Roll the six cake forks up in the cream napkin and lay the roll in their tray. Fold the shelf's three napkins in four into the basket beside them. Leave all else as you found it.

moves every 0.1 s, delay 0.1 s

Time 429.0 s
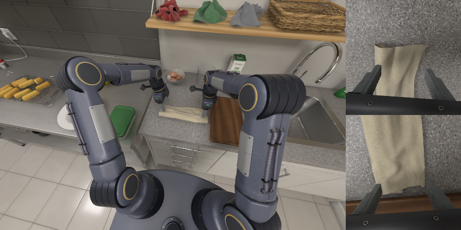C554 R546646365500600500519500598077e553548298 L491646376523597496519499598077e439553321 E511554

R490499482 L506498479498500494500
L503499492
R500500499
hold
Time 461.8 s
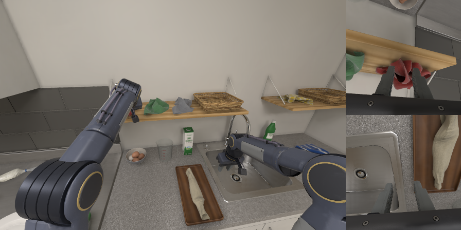C525 R568634370497597525401500486036e574547283 L443565400467567567411500455031e454551286 E492525

hold
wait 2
L499499497
hold
hold
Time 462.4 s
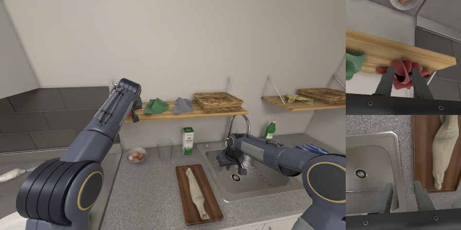C525 R568635370497597525401500486036e574547283 L443565400467567567411500455031e454551286 E492525

hold
L498503502
L496506505500500500497
L495508507
L496508507
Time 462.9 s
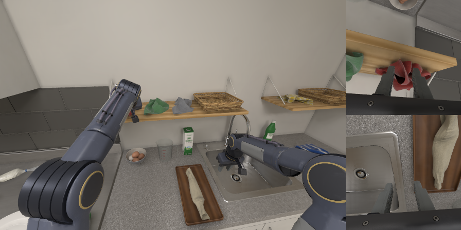C525 R568634370497597525401500486036e574547283 L442566401467567566411500455031e454551287 E492525

L496507507
L496506506
L496507506
L496507506
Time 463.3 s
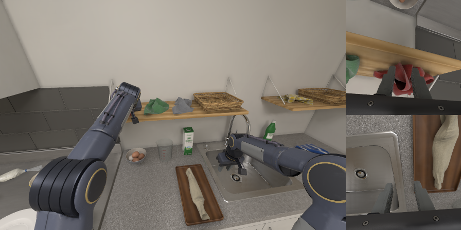C525 R568635370497597525401500486036e574547283 L441570404467567566411500455028e454553290 E492525

L497504504
hold
hold
hold
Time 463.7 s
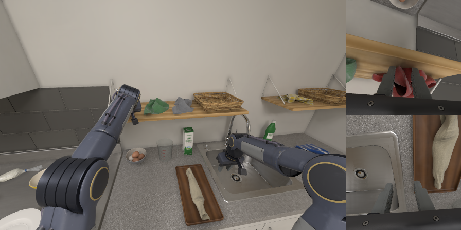C525 R568635370497597525401500486036e574547283 L440572407467567566411500455028e454555292 E492525

hold
L499500498500500500496
hold
hold
L499499499500500500496
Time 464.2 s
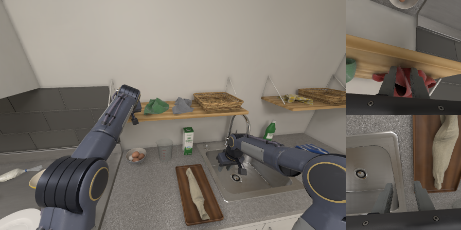C525 R568634370497597525401500486036e574547283 L440572406467567566410500455024e454555292 E492525

hold
L499499498500500500496
hold
L500499498501500500496
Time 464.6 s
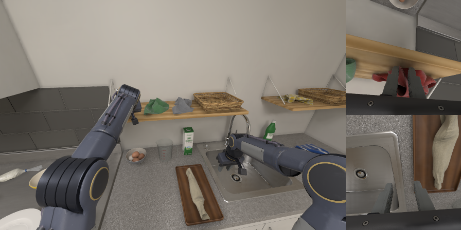C525 R568635370497597525401500486036e574547283 L440572406467567566410500455016e454555292 E492525

hold
L499499499500500500497
hold
L499500498500500500497
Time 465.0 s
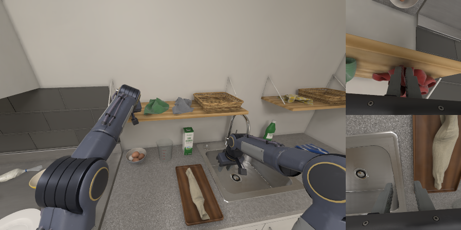C525 R568634370497597525401500486036e574547283 L440572407467567567411500455007e454555292 E492525

hold
hold
hold
L499499499500500500497
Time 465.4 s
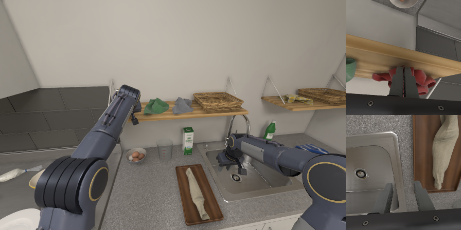C525 R568634370497597525401500486036e574547283 L440572406467567567411500455002e454555292 E492525

hold
hold
L500500498500500500506
L500499497
L500494493
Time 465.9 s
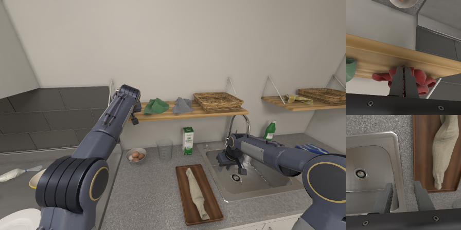C525 R568634370497597525401500486036e574547283 L440572407467567567411500455002e454555292 E492525

L500488489
L501486487
L501486487
L501487487
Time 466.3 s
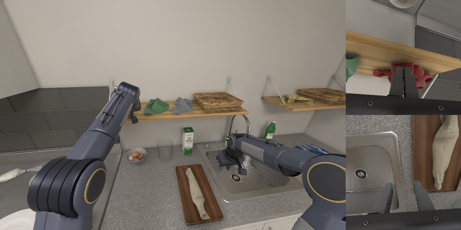C525 R568634370497597525401500486036e574547283 L440568403467567567410500455002e453553289 E492525

L501486487
L501486487
L500487487
L500491491
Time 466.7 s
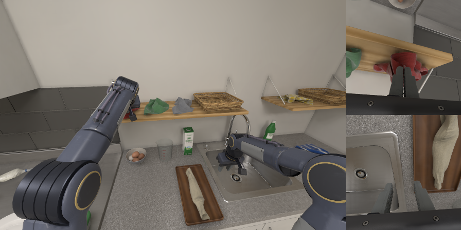C525 R568634370497597525401500486036e574547283 L441562398467567567410500455002e453550286 E492525

hold
hold
hold
hold
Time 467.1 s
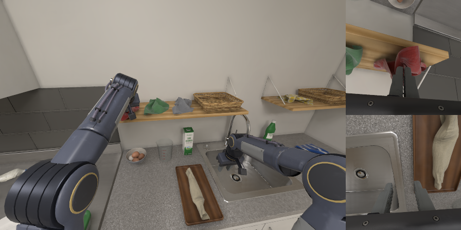C525 R568635370497597525401500486036e574547283 L441560397467567567411500455002e453550285 E492525

hold
hold
L501489492500505504500
L502479486500510508500
L503474481501512509500
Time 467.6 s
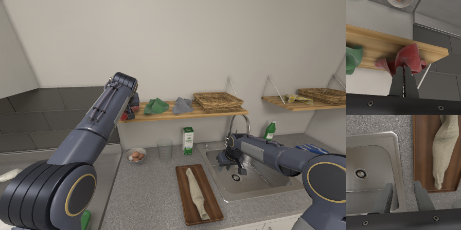C525 R568635370497597525401500486036e574547283 L441558395467566568409496460002e453549283 E492525

L503475481501512510500
L504477482500512510500
L504479482500512510500
L504481481500512510500
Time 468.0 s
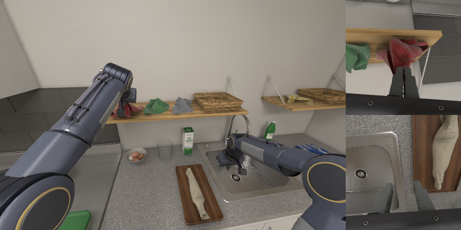C525 R568634370497597525401500486036e574547283 L443548388471561574404483477002e450544274 E492525

L504483479500512511500
L505484477498513511500
L506485476496513512500
L506487476495512512500
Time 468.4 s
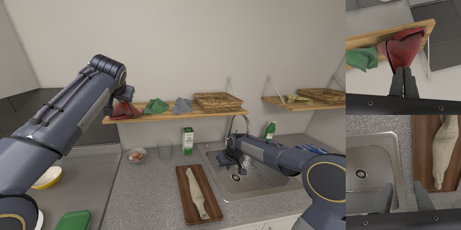C525 R568634370497597525401500486036e574547283 L445540379476558578406467495002e445541265 E492525

L506487476495512512500
L507487474496513512500
L506489474496512512500
L506490474495512513500
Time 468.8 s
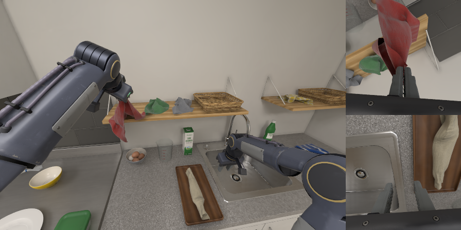C525 R568635370497597525401500486036e574547283 L448535369479559578414451514002e442540259 E492525

L506492476495512513500
L507494477495513512500
L506497478495513512500
L505500480495512511500
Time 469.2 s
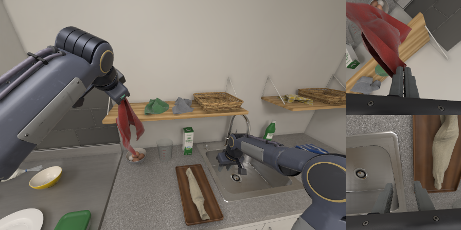C525 R568634370497597525401500486036e574547283 L452532360483561578429438533002e438539253 E492525

L505503480494511509500
L506507481494511509500
L506510481494510509500
L505513482494510509500
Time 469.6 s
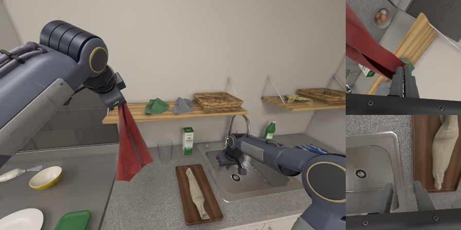C525 R568634370497597525401500486036e574547283 L454535352486565575446432549002e434539249 E492525

L504514484494511508500
L503514488494511508500
L503515492494511508500
L502514496495509507500
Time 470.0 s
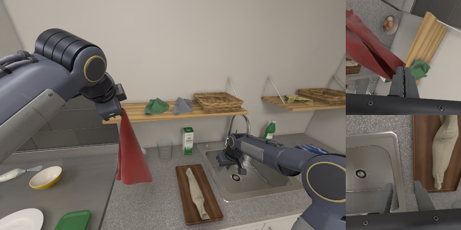C525 R568634370497597525401500486036e574547283 L456541347489570571463431562002e430540246 E492525

L501514499496507505500
L500515502497506505500
L500516504497505505500
L500517506496505505500
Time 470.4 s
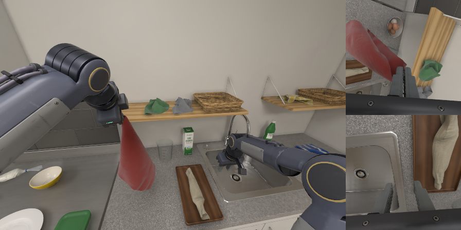C525 R568634370497597525401500486036e574547283 L457547347491573568476432569002e429540245 E492525

L500518509496506504500
L500518512497506504500
L499517513497505504500
L499510508498503503500
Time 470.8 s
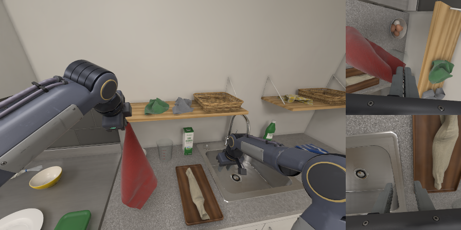C525 R568634370497597525401500486036e574547283 L457555352491576564486435575002e431540248 E492525

L499503502
hold
hold
hold
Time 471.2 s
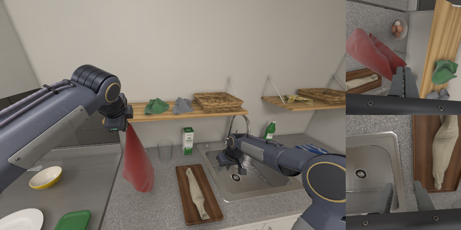C525 R568634370497597525401500486036e574547283 L456557354491577564489436576002e432540249 E492525

hold
hold
hold
hold
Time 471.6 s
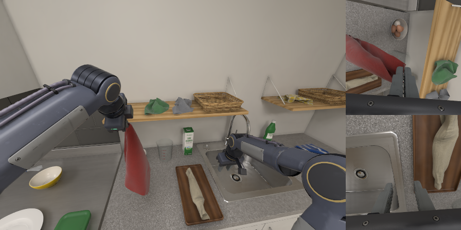C525 R568634370497597525401500486036e574547283 L457557354491577564489436576002e432540249 E492525

hold
hold
hold
hold
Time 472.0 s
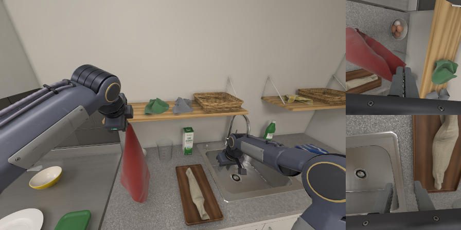C525 R568634370497597525401500486036e574547283 L457557354491577564489436576002e432540249 E492525

hold
hold
hold
hold
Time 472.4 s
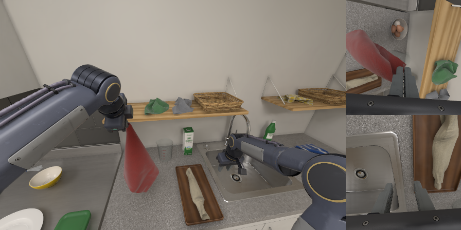C525 R568634370497597525401500486036e574547283 L457557354491577564489436576002e432540249 E492525

hold
hold
hold
hold
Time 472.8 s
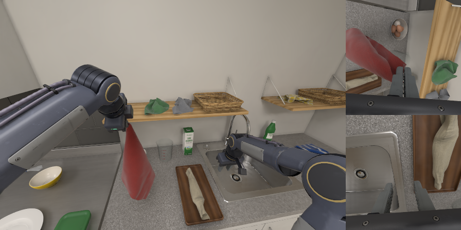C525 R568634370497597525401500486036e574547283 L457557354491577564489436576002e432540249 E492525

hold
hold
hold
hold
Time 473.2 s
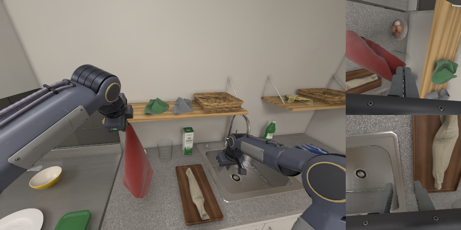C525 R568634370497597525401500486036e574547283 L457557354491577564489436576002e432540249 E492525

hold
hold
hold
hold
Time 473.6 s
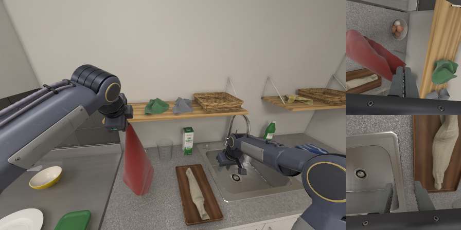C525 R568634370497597525401500486036e574547283 L457557354491577564489436576002e432540249 E492525

hold
hold
hold
hold
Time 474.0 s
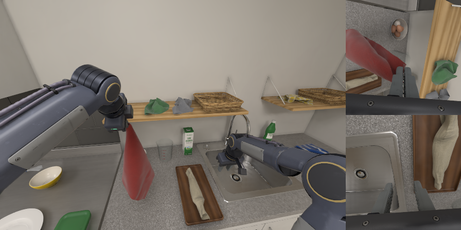C525 R568634370497597525401500486036e574547283 L457557354491577564489436576002e432540249 E492525

hold
hold
hold
hold
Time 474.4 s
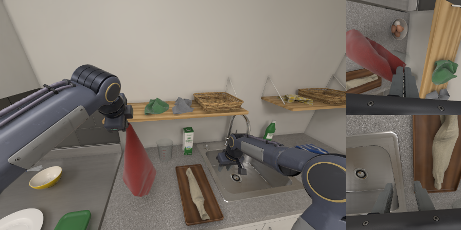C525 R568634370497597525401500486036e574547283 L457557354491577564489436576002e432540249 E492525

R491496500500493503500
R483494501500487505500
R480493501500484506500
R479493501501483506500
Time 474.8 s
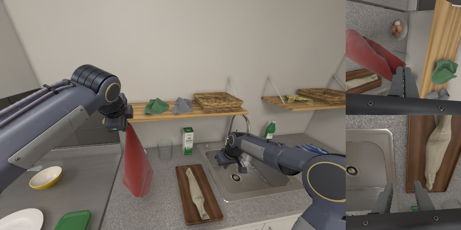C525 R563633371489596524404496474036e575547284 L457557354491577564489436576002e432540249 E492525

R479493501501483506500
R479494501500484506500
R480494500500484507500
R480494500500484507500
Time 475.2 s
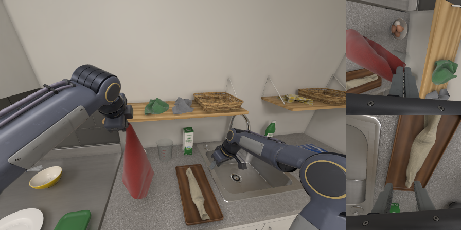C525 R555631372475595520414488451036e576548286 L457557354491577564489436576002e432540249 E492525

R479494499500484506500
R479495499500484506500
R480495498500484506500
R480495498500484506500
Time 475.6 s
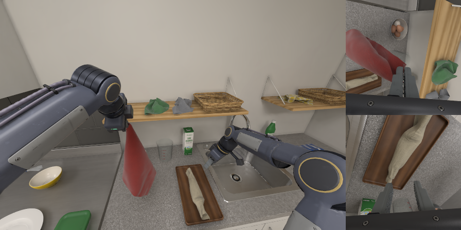C525 R546629372462592512429480432036e577550289 L457557354491577564489436576002e432540249 E492525

R480495498500484507500
R480496498501484507500
R480496498503486508500
R479496498506487509500
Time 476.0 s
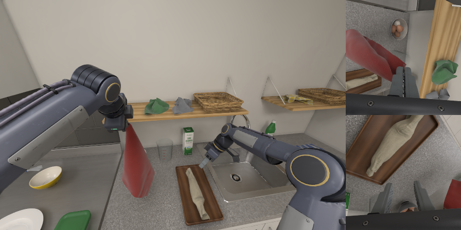C525 R538627371452587503449475417036e577553294 L457557354491577564489436576002e432540249 E492525

R480496498507488510500
R480496498507489511500
R479496499507489511500
R479496498507489511500
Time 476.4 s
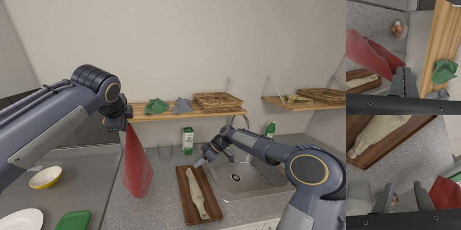C525 R529626371439579502468477408036e579555296 L457557353491577564489436576002e432540249 E492525

R479495498508488511500
R480495498508489511500
R480496498507489511500
R480496497507489511500
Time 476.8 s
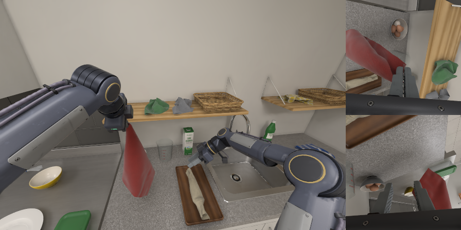C525 R520624371427568498488484402036e582558299 L457557353491577564489436576002e432540249 E492525

R480496497507489511500
R481496496507489511500
R480497496507488511500
R482497497507489510500
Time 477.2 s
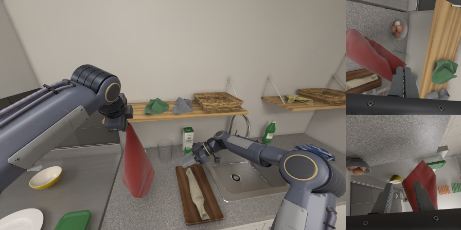C525 R512623370417556491506494400036e584563304 L457557353491577564489436576002e432540249 E492525

R488498498505493506500
R496498498502498502500
hold
hold
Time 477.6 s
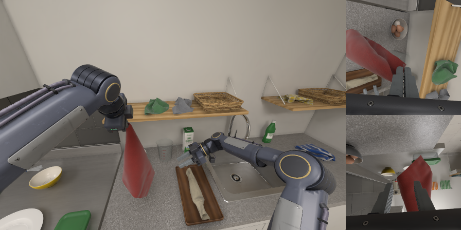C525 R508622369414550487515500401036e585566307 L457557353491577564489436576002e432540249 E492525

hold
hold
R507502505496505496500 L489503507
R514505511493509491497 L478507515
R517506513492511489500 L472509519
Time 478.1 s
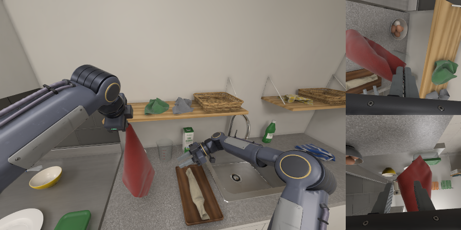C525 R509622370415551488512498401036e585566307 L455558355491577564489436576002e432540250 E492525

R517506512492511489500 L472509518
R517505512492511489500 L472510518
R516505511492511489500 L472510519
R515506510492511489500 L472510520
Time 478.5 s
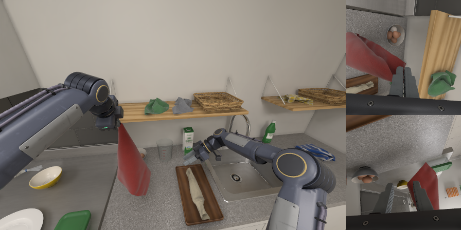C525 R517625376423564495495485401033e582564307 L444562363491577563489436576002e431540253 E492525

R515506510491511489500 L470511521
R514506509491511490500 L470513522e504503517
R513506509492511489497 L470513522
R511506508492512489500 L472513520
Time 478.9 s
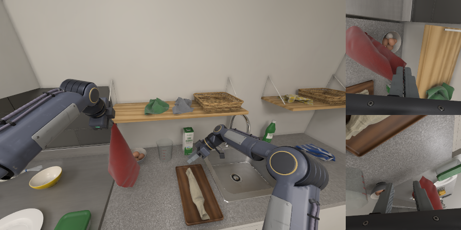C525 R523628380433574497476475406033e578563308 L431567372491577563489436576002e432541259 E492525

R509506506492511489500 L474514517
R508506505492511489500 L479514514
R506506505492511490500 L482514512
R505506504494512491500 L486514509
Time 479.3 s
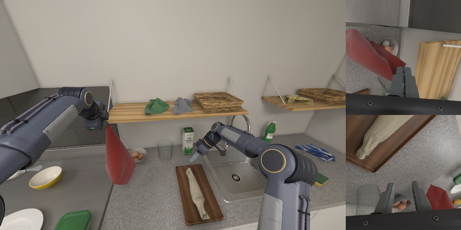C525 R528631384445584498457470415030e573562310 L421573381491577563489436576002e432543266 E492525

R504507505496513493500 L490513506
R503506504497513494500 L496512502
R503507504497513494500 L499511500
R503508504497513494500 L500511499
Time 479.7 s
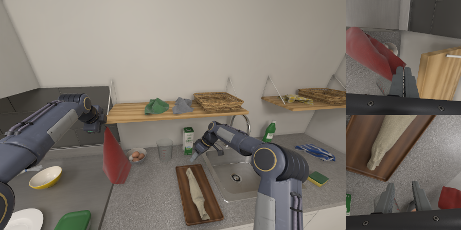C525 R529634386455589501438469427030e569562311 L416579384491577564489436576002e431544269 E492525

R503508504497513494497 L501511498
R503508504497513494497 L508512495499500500500
R503508503497513494497 L516511491498500500500
R503507502497513494500 L523512487498500500500
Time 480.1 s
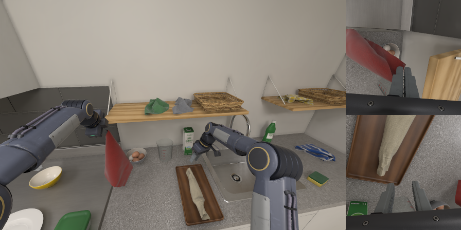C525 R531638388463593504423472442030e566561311 L417584384491577563489436576002e431544268 E492525

R503506502497513494500 L526512486498500500500
R502505501497513494500 L525514487497500499500
R502504501497513494500 L522517489496500499500
R502503501497513493500 L520519490
